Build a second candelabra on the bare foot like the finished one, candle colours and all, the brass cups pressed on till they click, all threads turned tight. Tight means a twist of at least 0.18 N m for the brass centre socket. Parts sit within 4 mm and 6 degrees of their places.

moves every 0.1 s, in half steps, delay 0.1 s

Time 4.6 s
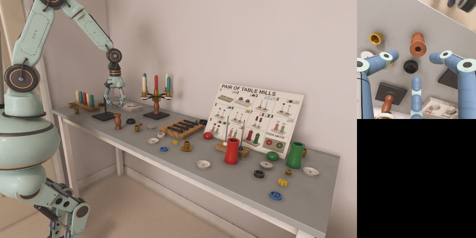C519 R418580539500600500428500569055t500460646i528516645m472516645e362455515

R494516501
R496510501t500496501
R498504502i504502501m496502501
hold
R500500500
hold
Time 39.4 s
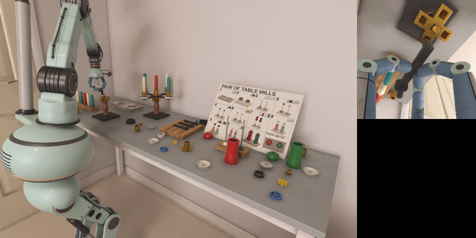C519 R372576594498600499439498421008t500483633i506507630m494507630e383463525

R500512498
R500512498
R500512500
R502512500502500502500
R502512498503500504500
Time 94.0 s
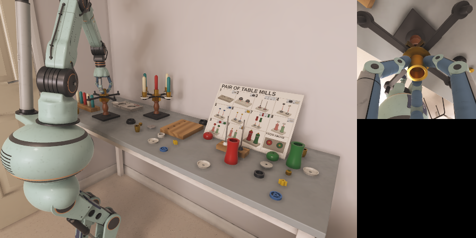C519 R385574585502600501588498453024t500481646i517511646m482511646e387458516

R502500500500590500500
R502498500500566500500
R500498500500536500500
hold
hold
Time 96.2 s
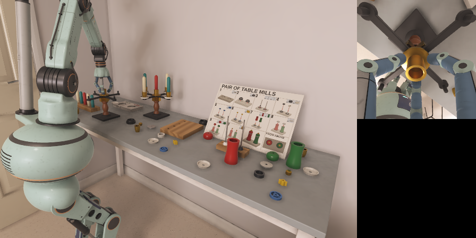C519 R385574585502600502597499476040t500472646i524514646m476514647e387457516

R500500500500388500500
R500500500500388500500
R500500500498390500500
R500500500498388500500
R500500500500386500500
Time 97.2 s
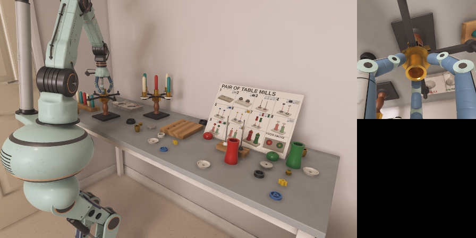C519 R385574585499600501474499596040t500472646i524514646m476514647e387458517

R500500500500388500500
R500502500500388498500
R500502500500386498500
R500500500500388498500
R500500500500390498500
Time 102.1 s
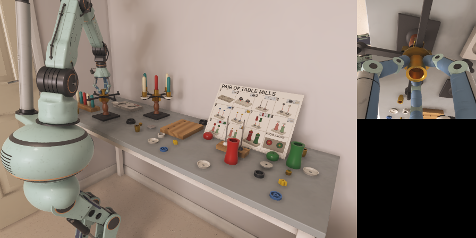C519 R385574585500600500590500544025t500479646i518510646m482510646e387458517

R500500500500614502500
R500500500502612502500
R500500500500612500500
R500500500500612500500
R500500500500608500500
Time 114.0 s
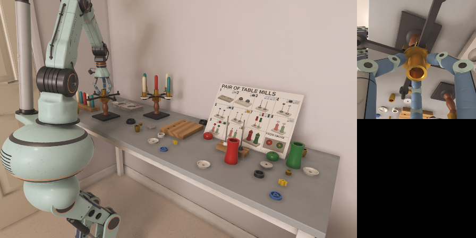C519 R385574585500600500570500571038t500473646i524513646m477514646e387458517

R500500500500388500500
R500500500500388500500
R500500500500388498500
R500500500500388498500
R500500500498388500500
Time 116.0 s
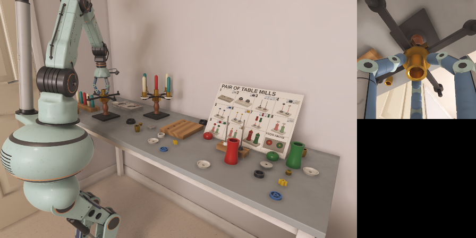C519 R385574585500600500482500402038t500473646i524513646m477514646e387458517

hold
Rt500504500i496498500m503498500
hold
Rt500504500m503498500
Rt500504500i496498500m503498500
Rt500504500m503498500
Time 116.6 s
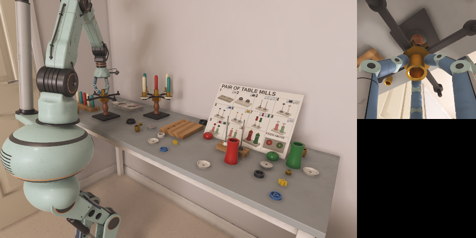C519 R385574585500600500482500402031t500477646i520511646m479512646e387458517

Rt500502500i496498500m503498500
Rt500499500i501500500m504498500
Rt500502499i497498499m502499499
R500500500t500506498i493496497m506497497
Rt500507497i492495496
R500500500500504500500m506497497
R500500500500524500500t500506498m506496497
R500500500500548500500
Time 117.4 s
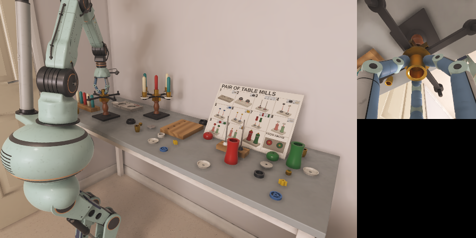C519 R385574585500600500479500402026t500479646i518510646m482511646e387458517

R500500500500576500500
R500500500500600500500
R500500500500608500500t500507498i491496497m506494497
R500500500500612500500t500508497i490496496m508494496
R500500500500614500500t500509496i489495495m509493495
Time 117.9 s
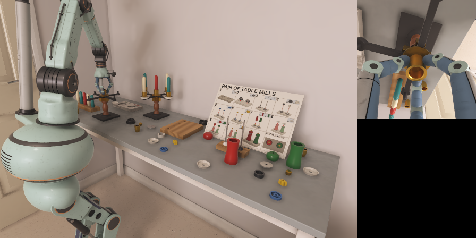C519 R385574585500600500414500449025t500479647i518510646m482511646e387458517

R500500500500612502500
R500500500502610502500
R500500500502612500500
R500500500500612500500
R500500500500612500500
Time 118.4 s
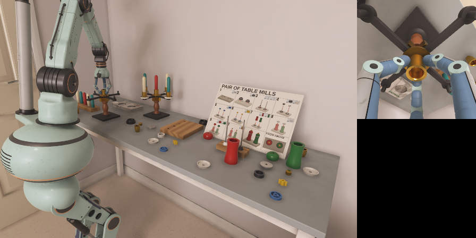C519 R385574585500600501412500548025t500480646i518510646m482511646e387458517

R500500500500612500500
R500500500500614502500t500508497m508492496
R500500500500612502500
R500500500500612500500
R500500500500612500500
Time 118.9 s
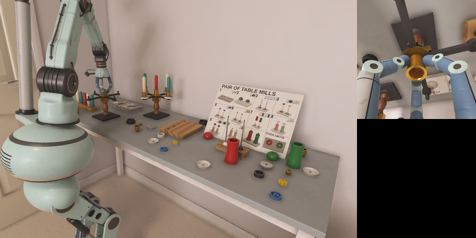C519 R385574585500600500498500600025t500480646i518510646m482510646e387458517

R500500498502610500500
R500500498502610500500
R500500500500612500500
R500500500500612502500
R500500500500614500500
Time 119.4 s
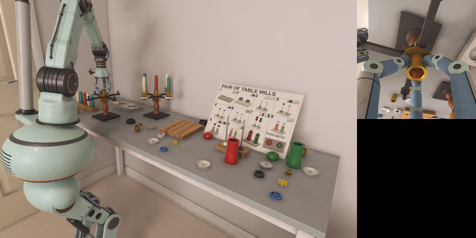C519 R385575585500600500585500553025t500480646i517510646m482510646e387458517

R500500498500614500500
R500500500502612500500
R500500500502612500500
R500500500500612500500
R500500500500612500500
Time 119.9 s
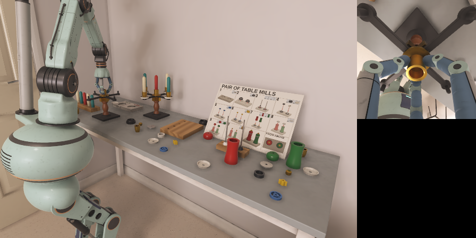C519 R385575585500600500588500453025t500480646i518510646m482510646e387458517

R500500500500608500500
R500500500500590500500
R500500500500566500500
R500500500500534500500
R500500500500510500500
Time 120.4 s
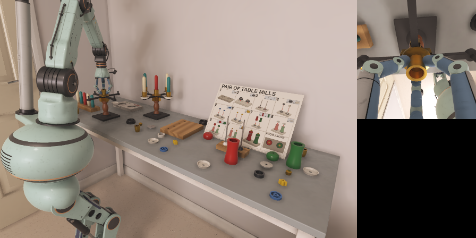C519 R385575585500600500531500405025t500480646i517510646m482510646e387458517

R500500500500502500500
hold
Rt500506497i493496497m507494496
Rt500502499i497499499m502498499
Rt500499500i501501500m499501500
Rt500497500i503502500m497502500
Rt500495500i504502500m496502500
hold
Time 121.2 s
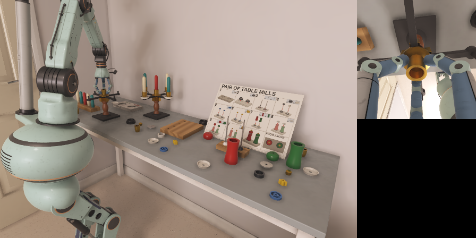C519 R385575585500600500526500403030t500477646i520511646m480511646e387458517

Rt500497500i503502500
Rm498501500
R500500500500496500500t500499500
R500500500500476500500
R500500500500452500500i501500500
R500500500500424500500
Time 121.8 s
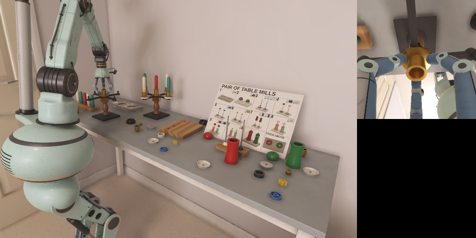C519 R385575585500600500533500406038t500473646i523514646m476513646e387458517

R500500500500402500500
R500500500500392500500
R500500500500388500500
R500500500500388500500
R500500500500388500500
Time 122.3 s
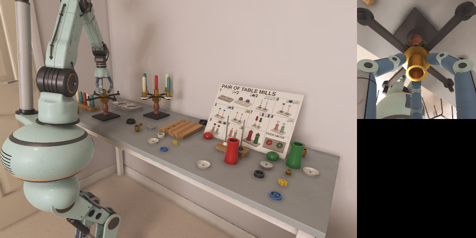C519 R385575585500600500594500466039t500473646i524513646m476513646e387458517

R500500500500390500500
R500500500500390500500
R500500500500388498500
R500500500500388498500
R500500500498388500500
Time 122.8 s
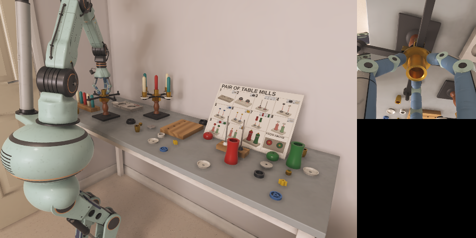C519 R385575585500600500577500564039t500473646i524513646m476513646e387458517

R500500500498388500500
R500500500500388500500
R500500500500386500500
R500500500500388500500
R500500500500390500500
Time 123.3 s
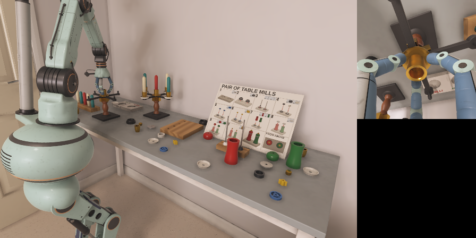C519 R385575585500600500483500598039t500473646i524513646m476513646e387458517

R500500500500390500500
R500500500500388498500
R500500500500388498500
R500500500498388500500
R500500500498390500500
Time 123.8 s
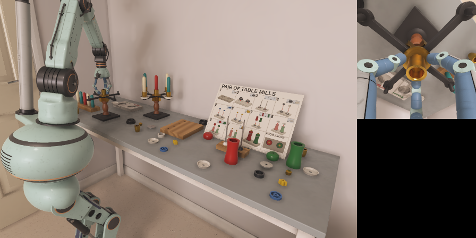C519 R385575585500600500406500535039t500473646i524513646m476513646e387458517

R500500500500388500500
R500500500500388500500
R500500500500390498500
R500500500500388500500
R500500500500392500500
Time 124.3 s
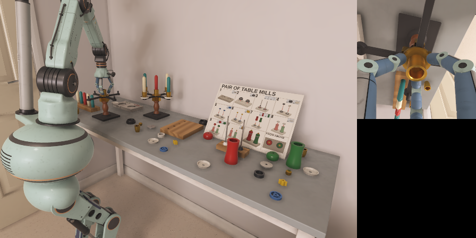C519 R385575585500600500422500437039t500473646i524513646m476513646e387458518

R500500500500412500500
R500500500500436500500
R500500500500464500500
hold
hold
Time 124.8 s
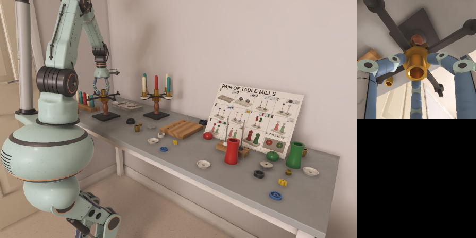C519 R385575585500600500482500402039t500473646i524513646m476513646e387458518

Rt500505500i496498500m504498500
hold
hold
Rt500505500i496498500m504498500
Ri496498500m504498500
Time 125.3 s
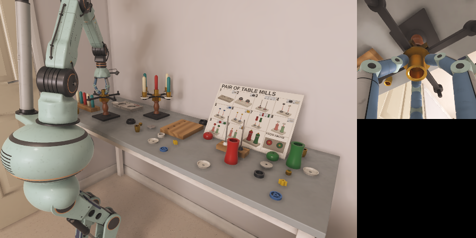C519 R385575585500600500482500402031t500477646i521512646m480512646e387458517

Rt500499500
Rt500502499i499499499m501499499
Rt500506498i495497498m505497498
R500500500500504500500t500509497i492496496m508495496
R500500500500522500500t500507497
R500500500500548500500
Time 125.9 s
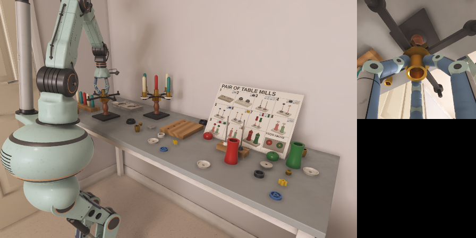C519 R385575585500600500481500402026t500480647i518510646m482511646e387458517

R500500498500578500500i493496497
R500498498500600500500
R500498498500608500500
R500500500502612500500
R500500500502612500500
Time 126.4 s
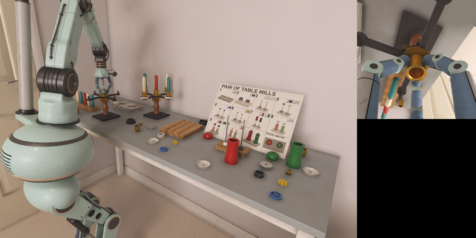C519 R385575585500600500420500440026t500479646i518510646m482511646e387458517

R498498498500612500500
R498500498500612502500i492498497m507494497
R500500500500612502500
R500498500500612500500
R498500500500612500500
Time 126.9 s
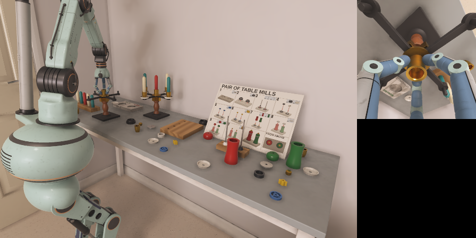C519 R385575585500600500408500539025t500480646i519509646m482511646e387458517

R498500500500612500500i491500497m506493496
R498500500500612502500
R498500500502612502500
R500500500502612500500
R500500500500612500500
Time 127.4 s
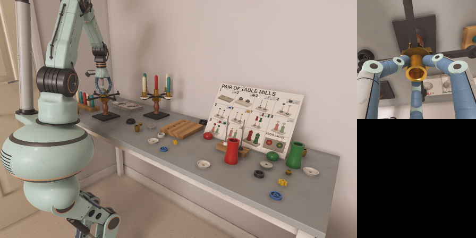C519 R385575585500600500487500599026t500480646i518510646m481511646e387458517

R500500500500612500500
R500498500500612500500
R500498500500612502500
R500500500502614502500
R500500500502614500500
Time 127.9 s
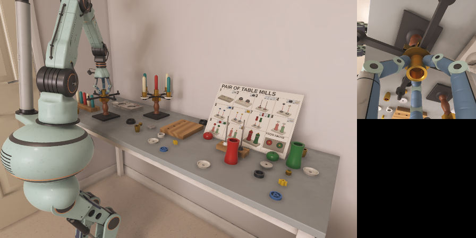C519 R385575585500600500579500562025t500480646i518510646m481511646e387458518

R500500500500612500500
R500500500500612500500
R500500500500612500500
R500498500500612500500m505490497
R500500500500614500500
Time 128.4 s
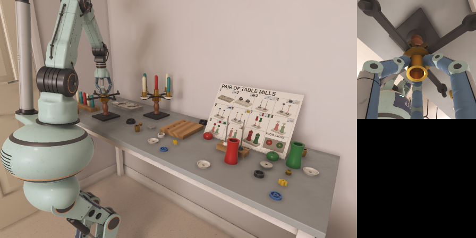C519 R385575585500600500593500463025t500480646i519509646m482512646e387458518

R500500500500608500500
R500500498502590500500
R500500498502564500500
R500500498500536500500t500505498i489501496m507494496
hold
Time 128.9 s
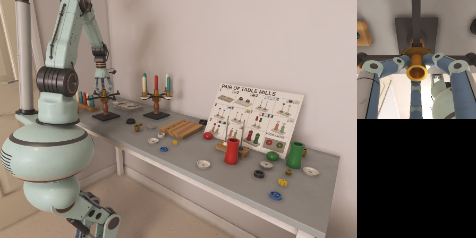C519 R385575585500600500532500405026t500480646i519510646m482509646e387458517

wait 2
Rt500503499i495499498m503498498
Rt500501500i500499500m500500501
Rt500498500i502501500m498501500
Rt500496500i503502500m496501500
Rt500496500i503503500m496502500
Rt500497500
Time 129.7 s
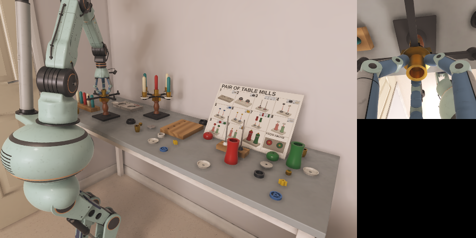C519 R385575585500600500527500404030t500477646i520512646m480510646e387458517

Rt500498500i502501500m498502500
Rt500498500
R500500500500490500500i501500500
R500498500500470500500m500501500
R500498500500442500500
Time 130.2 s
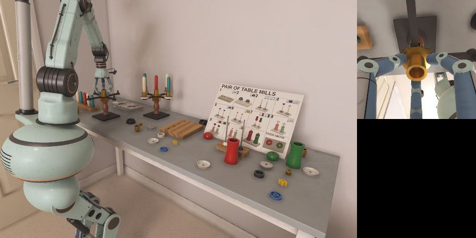C519 R385575585500600500532500405038t500473646i523513646m476513646e387458517

R500498500500416500500
R500500500500404500500
R500500500500400500500
R500500500500410500500
R500498500500428500500
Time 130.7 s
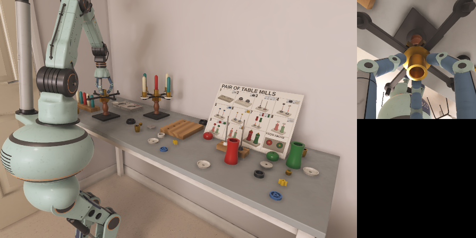C519 R385575585500600500591500458038t500473647i523513646m477513646e387458517

R500498500500454500500
R500500500500480500500
hold
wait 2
Rt500505500i496498500m503498500
hold
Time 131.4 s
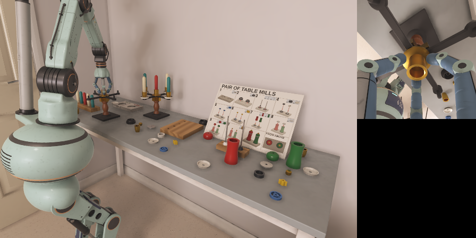C519 R385574585500600500599500485038t500473647i523513646m477513646e387458517

Rt500505500m503498500
Rt500505500i496498500m504498500
Rt500505500i496498500
Rt500499500i501500500m504498500
Rt500504498i495497498m505497498
Rt500513494i484490492m515492492
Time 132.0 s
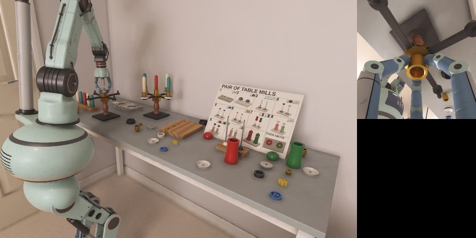C519 R385574585500600500599500484027t500479647i519511647m482510647e387458517

Rt500517492i479488488m519489489
Rm518490490
Ri481489489
hold
R500502500
R500502500500504500500
R500502500500510500500t500516492i480488488m519490489
R500504500500514500500t500518491i478486486m522489487
R500502500500516500500t500520490i475485484m524487485
